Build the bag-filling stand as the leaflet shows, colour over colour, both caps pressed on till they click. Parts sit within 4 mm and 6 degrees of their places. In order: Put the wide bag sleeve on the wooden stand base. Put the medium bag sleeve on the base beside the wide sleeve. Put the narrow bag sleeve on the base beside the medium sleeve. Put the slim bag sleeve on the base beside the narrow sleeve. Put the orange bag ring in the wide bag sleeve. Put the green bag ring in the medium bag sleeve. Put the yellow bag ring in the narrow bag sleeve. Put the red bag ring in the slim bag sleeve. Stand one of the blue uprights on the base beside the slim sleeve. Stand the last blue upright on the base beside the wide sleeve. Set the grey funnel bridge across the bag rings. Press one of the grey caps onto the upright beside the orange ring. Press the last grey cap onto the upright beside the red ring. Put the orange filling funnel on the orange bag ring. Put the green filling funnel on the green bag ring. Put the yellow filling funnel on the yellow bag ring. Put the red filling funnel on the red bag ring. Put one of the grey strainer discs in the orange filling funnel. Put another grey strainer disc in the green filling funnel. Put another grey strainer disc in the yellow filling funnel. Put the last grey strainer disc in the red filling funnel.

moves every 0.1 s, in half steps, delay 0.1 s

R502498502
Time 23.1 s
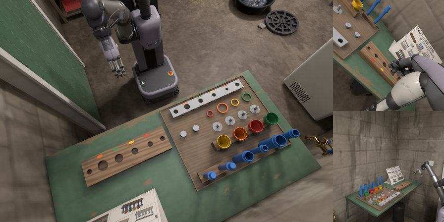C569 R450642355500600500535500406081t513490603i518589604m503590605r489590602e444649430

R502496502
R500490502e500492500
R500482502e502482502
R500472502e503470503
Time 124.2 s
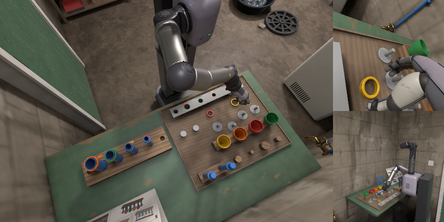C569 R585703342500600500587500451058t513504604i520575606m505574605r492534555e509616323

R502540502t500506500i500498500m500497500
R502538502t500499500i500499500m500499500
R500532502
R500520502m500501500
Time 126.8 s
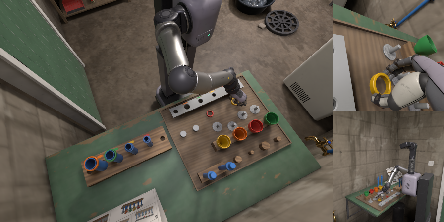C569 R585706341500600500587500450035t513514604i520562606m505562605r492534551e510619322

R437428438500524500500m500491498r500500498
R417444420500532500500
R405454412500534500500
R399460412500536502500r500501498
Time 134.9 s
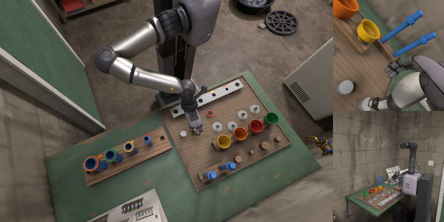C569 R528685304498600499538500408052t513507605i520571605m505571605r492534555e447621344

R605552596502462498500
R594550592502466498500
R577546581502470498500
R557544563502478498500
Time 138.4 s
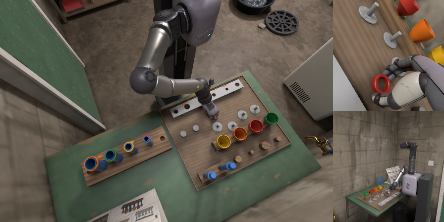C569 R551711326500600500563500423033t513516605i520561605m505561605r492534556e479622324

Rt500503499i500498499m500499499
Rt501510498i499496499m500497499r500500498
Rt501518496i499493498m500495498
Rt501513498i499494499m500496499r500500497
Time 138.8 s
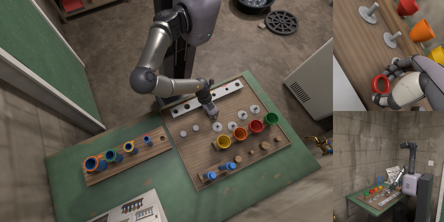C569 R551711326500600500563500423031t513516604i520560605m505559605r492534555e479622324

R502488502i499493499m500495499
R502466502t501512498r500500498
R500436498i499492498m500494498r500500498
R494410491498502502500t501513497r500500498
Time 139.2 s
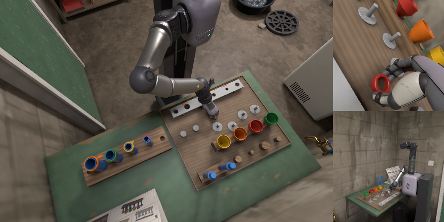C569 R551710326500600500563500423030t513518604i520560605m505559605r492534552e478621324

R478402474500510502500r500500498
R456410446500518500500t501514497r500500498
R434424422500528500500t501515497m500494498r500500498
R419434409500532500500t501517496i499491498m500493498r500500498
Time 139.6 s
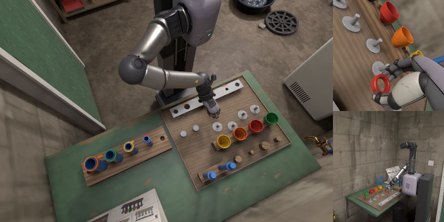C569 R548695322499600500560500420029t513517604i520560605m505559605r492534550e470613329

R409440409500536500500r500501498
R401442413500538500500
R394442419500538500500
R390444426498538502500
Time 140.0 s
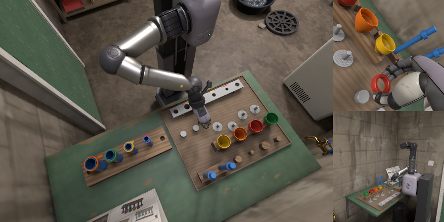C569 R533685307500600500543500410029t513518604i520559605m505559605r492535548e453615340

R385444433500538502500r499501499
R381444442500538502500e450612562
R376444449500538502500
R370446457500540502500
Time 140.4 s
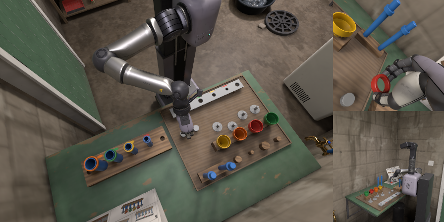C569 R515675295500600500523500403029t513518604i520559605m506559605r491536547e441631351

R364446466498540502500
R361452473498540502500
R369462482498538502500
R385476488500532502500
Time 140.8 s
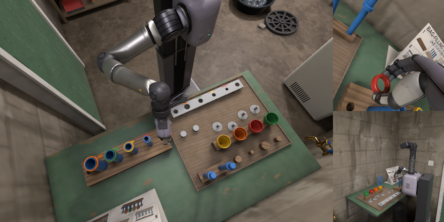C569 R494667289501600500502500400029t513518604i520559605m506559605r491536547e438645359

R410496493500524502500
R440518497500516502500
R465526499500510502500
R484520500498506502500
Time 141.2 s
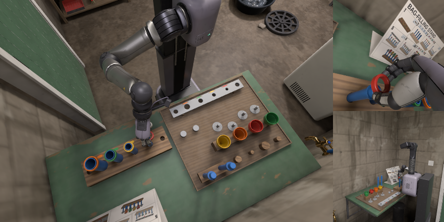C569 R477666287501600500487500401029t513518604i520559605m506559605r491536547e437651365

hold
hold
hold
hold
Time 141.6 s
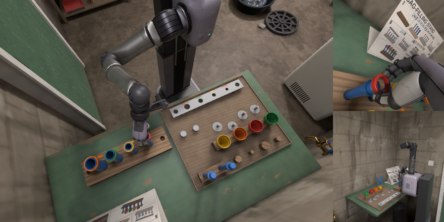C569 R475668287500600499484499401029t513518604i520559605m506559605r491536547e437653367

R502500502
R502504500
R500508500500500498500
R500510498
R498512498
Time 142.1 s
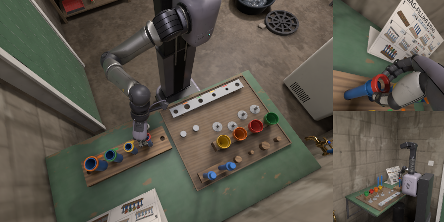C569 R475669287500600499484499401029t513518604i520559605m506559605r491536547e437653367

R500512500500500498500
R500512500
R502512500e503514505
R502512502
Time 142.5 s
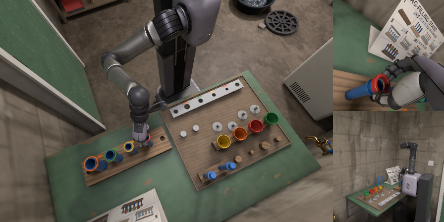C569 R474671286501600499484499401029t513518604i520559605m506559605r491536547e437654368

R502512502
R502510502
R502510502
R502512502
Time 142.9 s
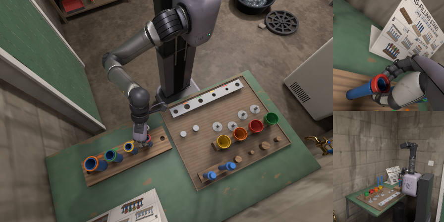C569 R474673286501600499484499401029t513518604i520559605m506559605r491536547e437656369

R502512502
R502510500
R502506500
hold
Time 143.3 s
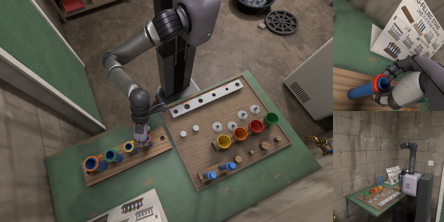C569 R474675286501600499484499401029t513518604i520559605m506559605r491536547e437656369

hold
R502500502t501513497i500493499m499494498
R502498502t500504500i500498500m500498500
Rt500499500i500501500m500501500
Rt500498500i499502500m501502500
Rt500497500i500503500m500504500
Rt500496500i500504500m500504500
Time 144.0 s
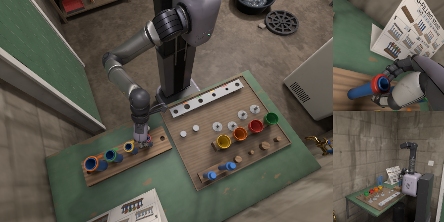C569 R474675287501600499484499401033t513515605i520561605m506560605r491536547e437656369

Rt500494500i500507500m500508500r500499504
Rt500496500m500506500
Rr500500505
R502494500r501499505
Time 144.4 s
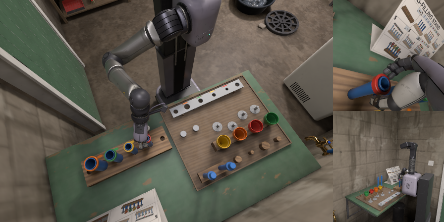C569 R474675287501600499484499401045t512510605i520568605m506568605r491535550e437656369

R502476500
R509454496498498500500r500499503
R532442489498494500500
R561440480500490500500r500500501
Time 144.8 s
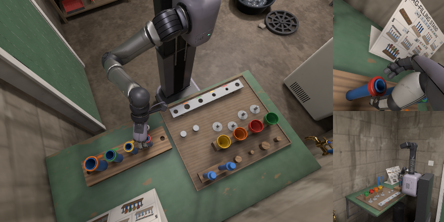C569 R475671286501600499485499401046t512510605i520569605m506568605r492534555e437655368

R592448470500484500500e504402432
R615460463500480502500
R628468458500478502500
R632472457500478500500
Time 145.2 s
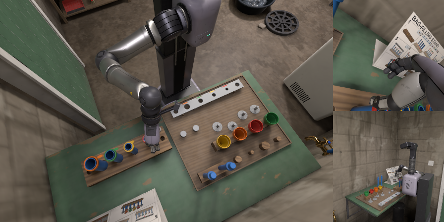C569 R489663281501600499494499400046t513510605i520569605m506568605r492534555e437641358

R634472456500478500500
R634474456500476500500
R634474456500476500500
R634474456500476500500
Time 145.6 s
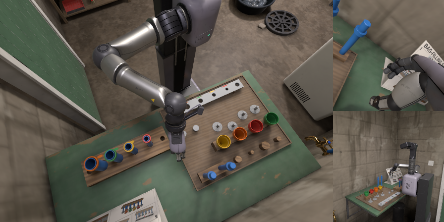C569 R511659274500600499506499400046t513510605i520569605m506568605r492534555e447619345

R634474456500476498500
R636478456500476498500
R636482458500476498500
R632484459498478500500
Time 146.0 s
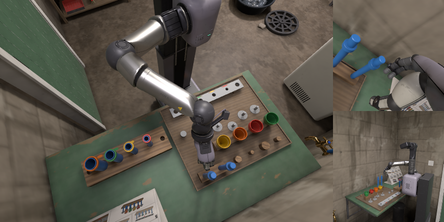C569 R532655266500600500520500402046t513510605i520569605m506568605r492534555e464605335

R617488464498480500500
R596496471498482500500
R573508478498486498500
R550518485500490498500
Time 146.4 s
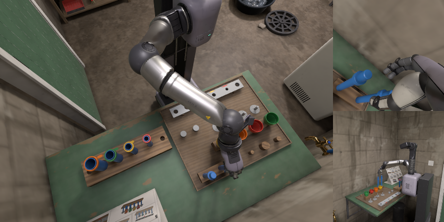C569 R551654260499600500530500405046t513510605i520569605m506568605r492534555e482601329

R529516492
hold
R506502501
hold
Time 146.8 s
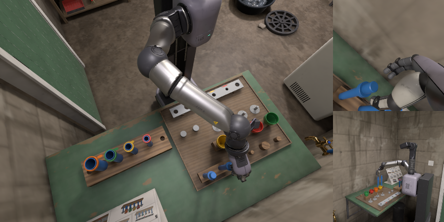C569 R556656258500600500533500406046t513510605i520569605m506568605r492534555e489603327

hold
R500498502
hold
hold
R499496504
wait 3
